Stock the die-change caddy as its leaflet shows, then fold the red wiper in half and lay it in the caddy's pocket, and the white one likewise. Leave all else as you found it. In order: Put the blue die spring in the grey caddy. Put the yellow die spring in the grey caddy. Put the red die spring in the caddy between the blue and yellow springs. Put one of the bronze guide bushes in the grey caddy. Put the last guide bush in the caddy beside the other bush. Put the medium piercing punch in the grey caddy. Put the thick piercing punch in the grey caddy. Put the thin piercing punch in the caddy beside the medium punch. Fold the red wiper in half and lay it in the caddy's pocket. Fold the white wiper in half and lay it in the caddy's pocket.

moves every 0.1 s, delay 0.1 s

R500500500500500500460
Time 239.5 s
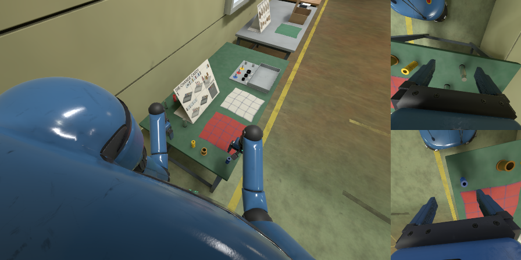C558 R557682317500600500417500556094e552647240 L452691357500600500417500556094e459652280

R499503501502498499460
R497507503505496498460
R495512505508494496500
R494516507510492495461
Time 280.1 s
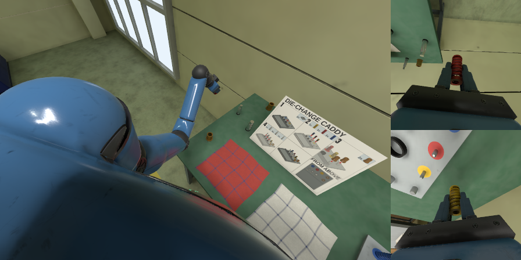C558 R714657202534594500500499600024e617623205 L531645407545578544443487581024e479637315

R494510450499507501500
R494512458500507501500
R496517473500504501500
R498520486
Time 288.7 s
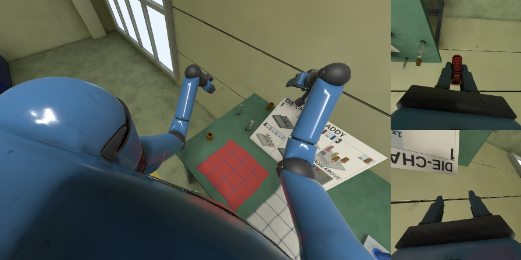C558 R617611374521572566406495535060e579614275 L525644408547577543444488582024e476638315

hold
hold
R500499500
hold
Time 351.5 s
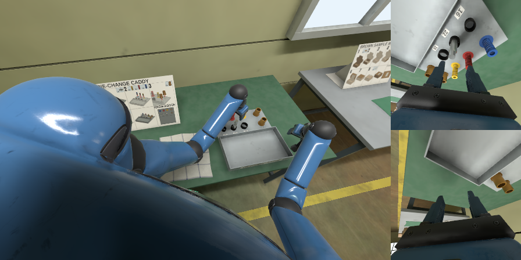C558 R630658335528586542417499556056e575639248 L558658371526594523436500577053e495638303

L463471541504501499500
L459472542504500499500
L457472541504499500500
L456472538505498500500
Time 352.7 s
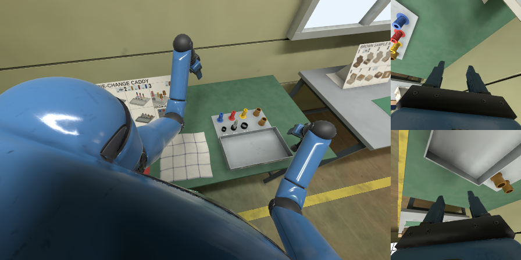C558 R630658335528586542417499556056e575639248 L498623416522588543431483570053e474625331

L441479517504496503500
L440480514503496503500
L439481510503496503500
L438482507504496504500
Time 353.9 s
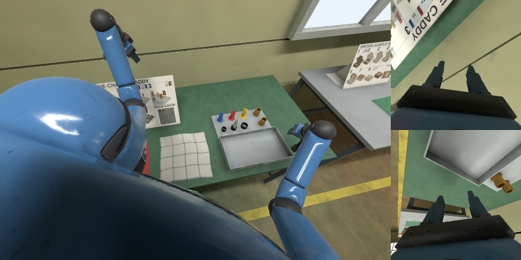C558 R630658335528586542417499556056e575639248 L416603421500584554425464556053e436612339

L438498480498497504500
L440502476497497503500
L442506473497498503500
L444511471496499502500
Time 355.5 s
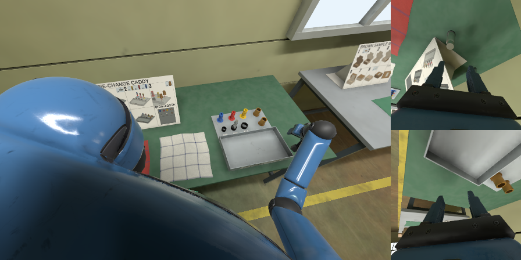C558 R630658335528586542417499556056e575639248 L358654371521594525433495574053e406621309

L505523493498502497500
L502511497
L500503499500500500500
hold
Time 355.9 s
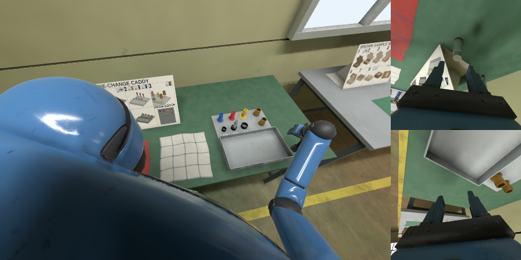C558 R630658335528586542417499556056e575639248 L360663368526594522435500576053e407624307

L500499500
L500501500
L500512500
L501525500
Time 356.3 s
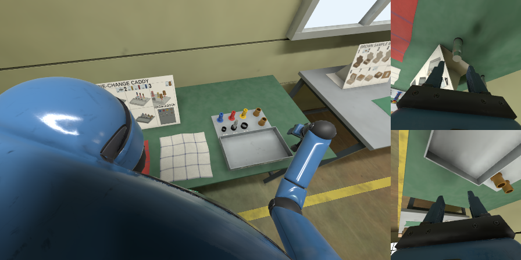C558 R630658335528586542417499556056e575639248 L360664368526594523435500576053e407624307

L501533500
L500533501
L500528500
L500520500500500500500
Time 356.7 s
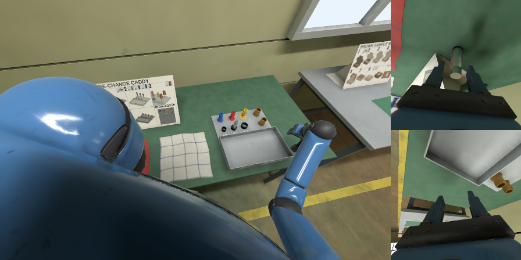C558 R630658335528586542417499556056e575639248 L360677368526594522435500576053e408625306

L500510500
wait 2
L500500499500500500460
L500500500500500500460
L500500500500500500460
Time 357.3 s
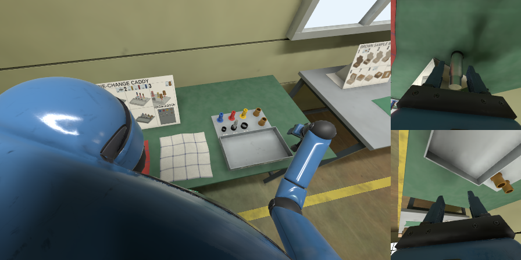C558 R630658335528586542417499556056e575639248 L360682368526594522435500576053e408625306

hold
L500499500500500500460
L500499500500500500466
hold
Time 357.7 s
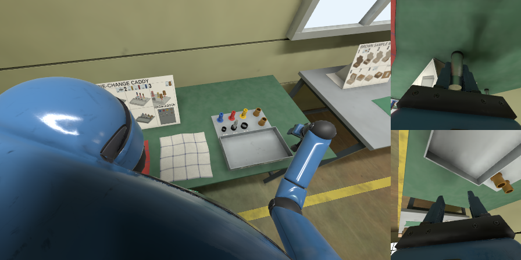C558 R630658335528586542417499556056e575639248 L360682368526594522435500576027e408625307

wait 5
L499485500
L497469502
L490459509501497503500
L483456516502495505500
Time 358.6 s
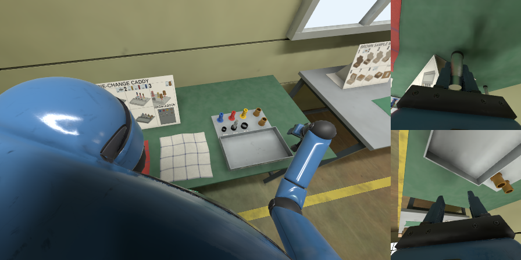C558 R630658335528586542417500556056e575639247 L360676368526594522435500576027e408625307

L479455523502493507500
L478455527503492508500
L482456530503492508500
L489455533503493507500
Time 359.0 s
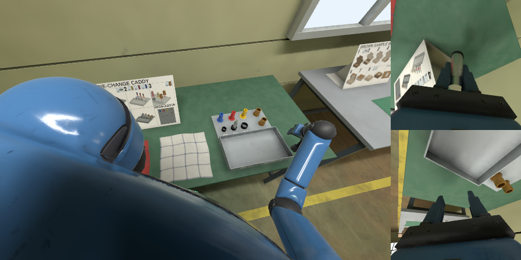C558 R630658335528586542417499556056e575639248 L351657378514595527428491569027e404617313

L498455535503494506500
L505457535502495505500
L513460536502496504500
L520463536503496503500
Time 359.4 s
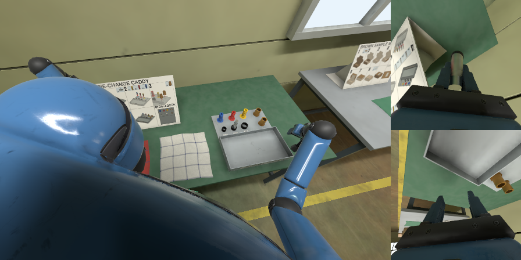C558 R630658335528586542417500556056e575639248 L349638393503595532423482561027e403606322

L527467535502497502500
L533470534502498502500
L538474533
L537479529501499500500
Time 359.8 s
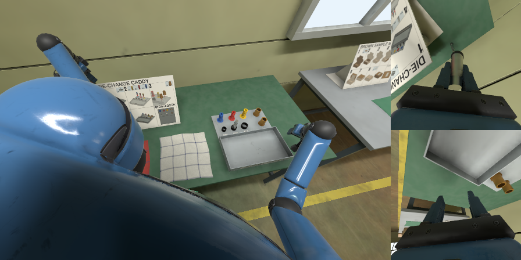C558 R630658335528586542417500556056e575639248 L361624409498594535421477557027e409600331

L524486517
hold
hold
hold
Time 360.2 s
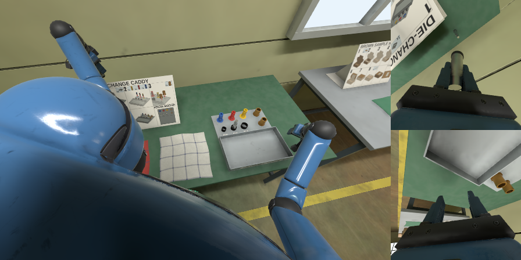C558 R630659335528586542417499556056e575639247 L371619417497594535420477556027e413597336

hold
hold
L502498500
L502498499
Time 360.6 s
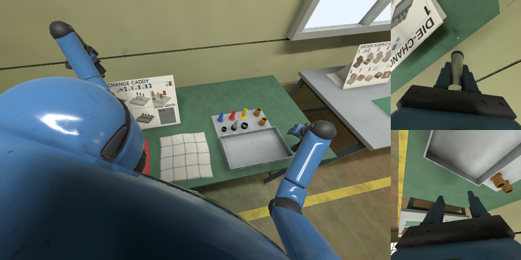C558 R630658335528586542417500556056e575639248 L371619417498594535420477556027e413597336

hold
hold
hold
L519492510
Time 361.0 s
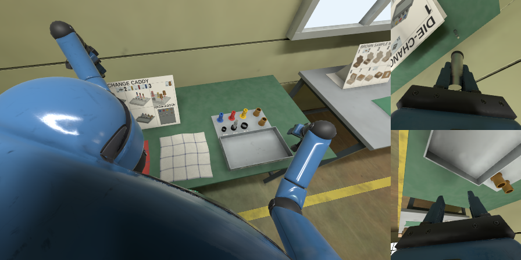C558 R630658335528586542417499556056e575639248 L371619417498594535420477556027e413598336

L540486522
L551484525
L552487523500500499500
L552490520
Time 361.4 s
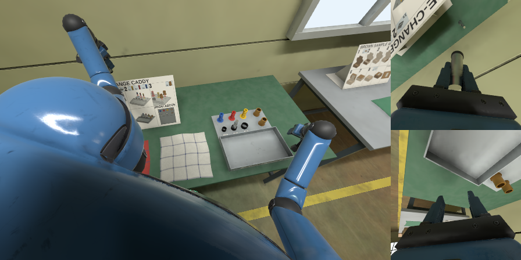C558 R630658335528586542417500556056e575639248 L385615424498594535420477556027e421596341

L551492517
L552494514500501498500
L554495512500502498500
L555497510
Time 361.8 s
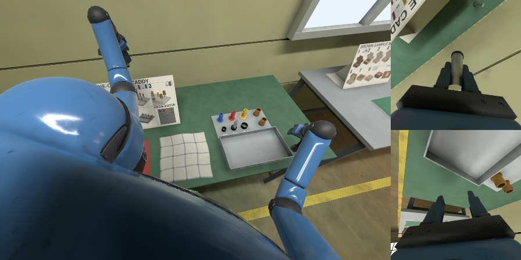C558 R630658335528586542417500556056e575639248 L408612432500594535420479556027e432596346

L556498508499501499500
L556500505499502498500
L555501503499502498500
L555502501499502498500
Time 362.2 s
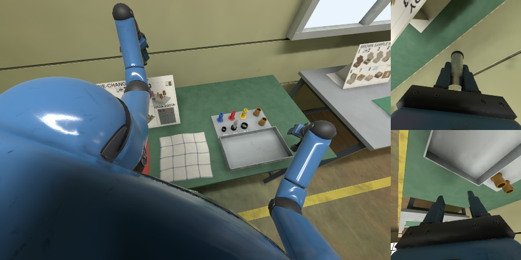C558 R630659335528586542417499556056e575639247 L432612436502594534421481558027e444598348

L555502500499502498500
L555504497498502498500
L555505495
L555506493499502499500
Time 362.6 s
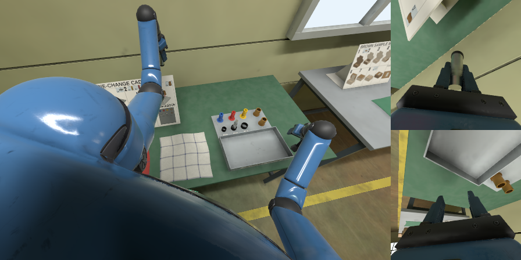C558 R630658335528586542417500556056e575639248 L456614436506595532422484561027e457601349

L554507491499502498500
L553508489499502498500
L553508487498502499500
L553509485498503499500
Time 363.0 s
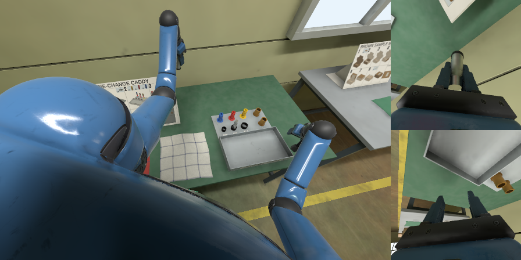C558 R630659335528586542417499556056e575639247 L480618432508595530424487563027e468604347

L552510484
L551512482499502499500
L550512480499502498500
L549513478498502498500
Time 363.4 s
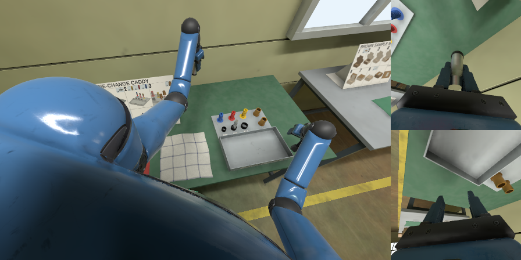C558 R630659335528586542417499556056e575639247 L503624426510596528426489566027e480608343

L548513477499503499500
L547515475499503499500
L546515474499502499500
L545516473499502499500
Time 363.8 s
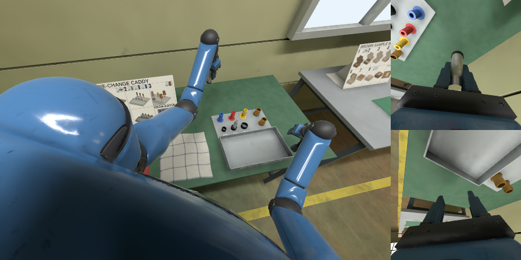C558 R630659335528586542417499556056e575639248 L525631416513596525428492569027e490613336

L544516471499502498500
L542518470499502498500
L541519469499502498500
L540520467500503498500
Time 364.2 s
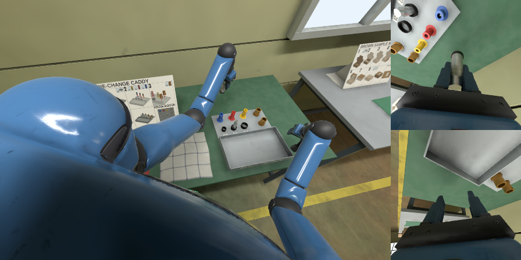C558 R630659335528586542417499556056e575639248 L544639403516596523430494571027e498618328

L539520466500503498500
L537522466500502498500
L535523465500502498500
L534523464500502497500
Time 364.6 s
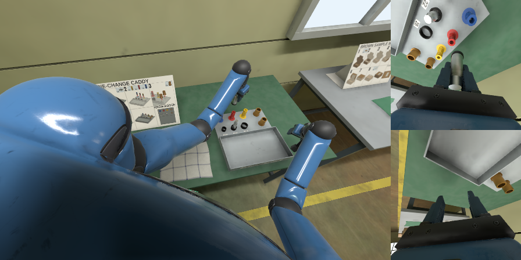C558 R630659335528586542417499556056e575639248 L561649389519595523432496573027e503624318

L532524465500502497500
L527525469500502497500
L522524474500501497500
L514523483
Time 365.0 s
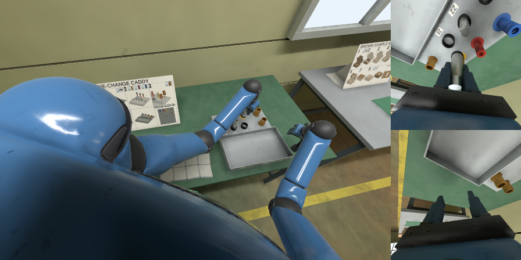C558 R630659335528586542417499556056e575639248 L575660374524595522434499575027e506629309

L506521492
L501515498
L499508500
L499502500
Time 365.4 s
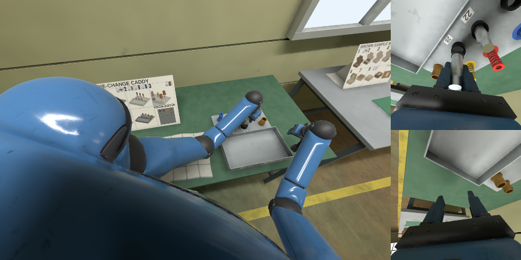C558 R630659335528586542417499556056e575639248 L579670370525594522434500575027e505631305

L499500499
hold
L500499499
L500499500
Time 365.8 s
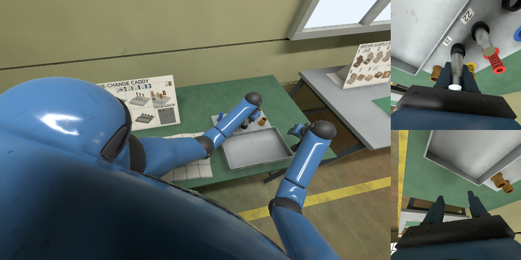C558 R630659335528586542417499556056e575639248 L579671370525594522434500575027e505632305

hold
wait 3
L499498499
L498498499
hold
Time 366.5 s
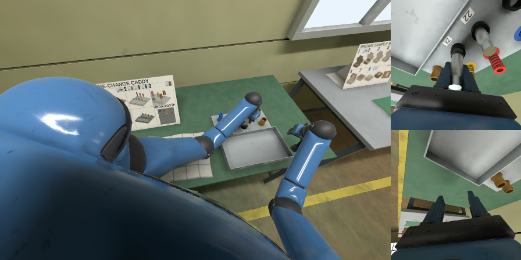C558 R630659335528586542417499556056e575639248 L579671370525594522434500575027e505632305

hold
hold
L499500500
L499502500
L499504500
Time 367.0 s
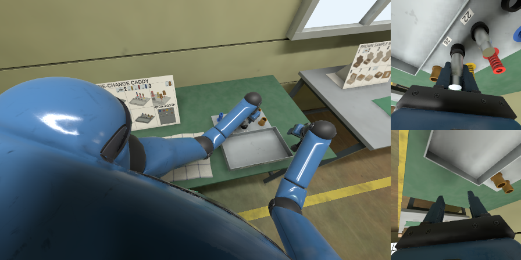C558 R630659335528586542417499556056e575639248 L579672370525594522434500575027e505632305

L499506500
L499509499
L499510499
L499509499500500501500
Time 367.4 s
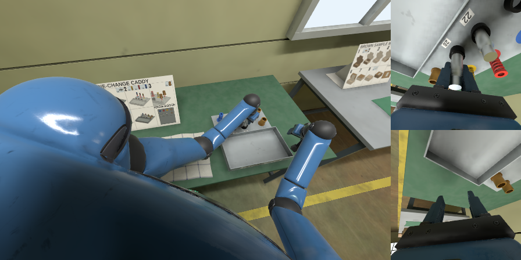C558 R630659335528586542417499556056e575639248 L579675370526594522434500575027e504632305

L499506499
hold
L499499499
hold
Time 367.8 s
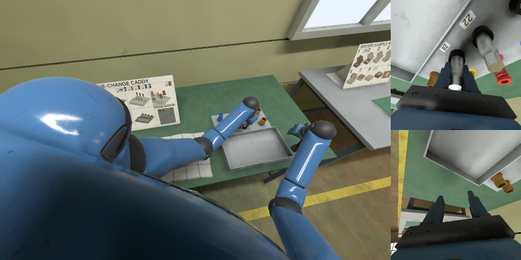C558 R630659335528586542417499556056e575639248 L579679370525594522434500575027e504633304

hold
L499499500500500500522
hold
hold
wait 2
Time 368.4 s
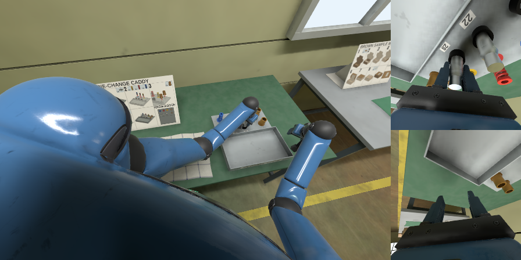C558 R630658335528586542417499556056e575639248 L579679370525594522434500575038e504633305

L500500499
hold
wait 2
R498500500500499500500 L500487500
R496501500499498499500 L500474500
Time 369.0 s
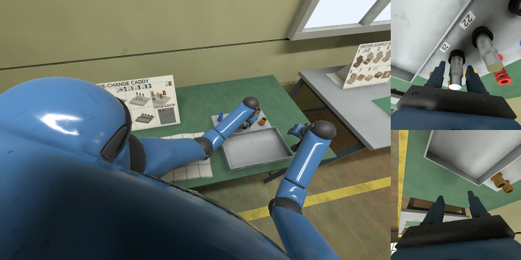C558 R630658335528586542417499556056e575639248 L579679370525594522434500575049e504633305

L500465500
R498500500 L498463500500500500493
L488466504501499500500
L476471508502497499500
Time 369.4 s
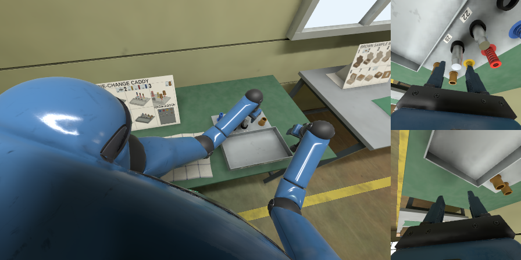C558 R629659335528586542416501554056e575639248 L578665370525594522434500575049e506631306

L464478511502496497500
L456485513503496497500
L453491514504496497500
L452495514505496497500
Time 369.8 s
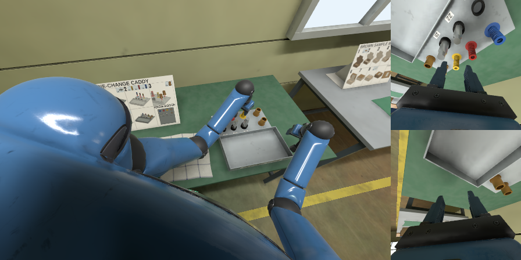C558 R629659335528586542416501554056e574639248 L564655374527592527431499572042e498635306

L452499515505496497500
L453501516505496497500
L454501516505496497500
L455500516505496497500
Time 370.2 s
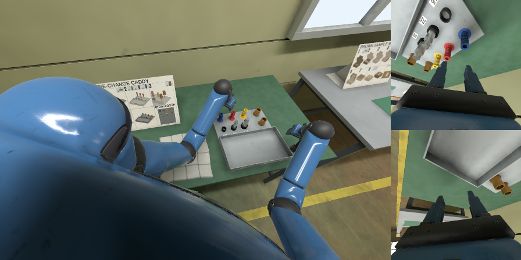C558 R629659335528586542416501554056e575639248 L543654381530589535426498568042e486642303

L462499513504496497500
L473498509503497498500
L486499505
L496499502
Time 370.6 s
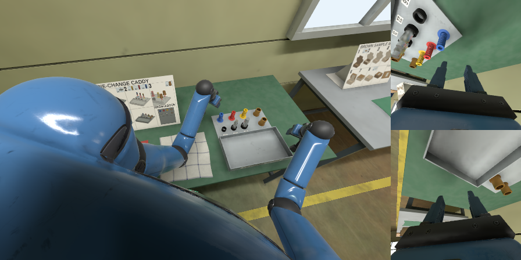C558 R629659335528586542416501554056e575639248 L527654387532585542423498563042e478645301

hold
hold
hold
hold
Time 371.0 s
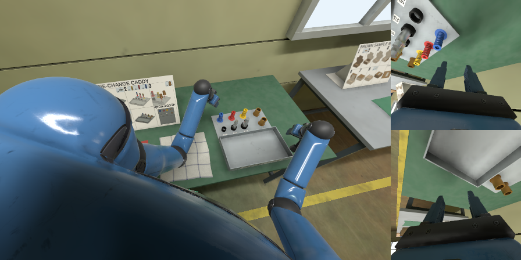C558 R629659335528586542416501554056e574639248 L526654387532585543423497563042e477645301

B498502500
B494506500
B488512500
R498498499 B482519499
B476525499
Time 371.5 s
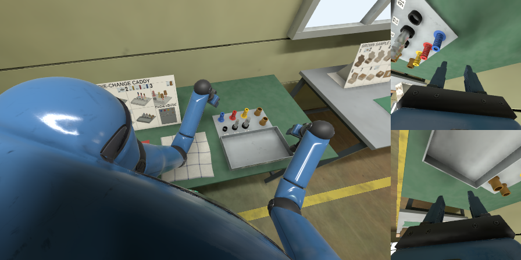C558 R628660335528587542416500554056e573639247 L525654387531585542423497563042e476645301

B471530499
B467533499
B465536499
B463537499
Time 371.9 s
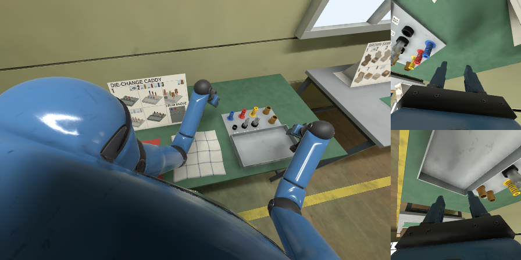C558 R629659335528586542416501554056e575639247 L526654387532585543423497563042e477645301

B463538499
B463537499
B465536499
B468533499
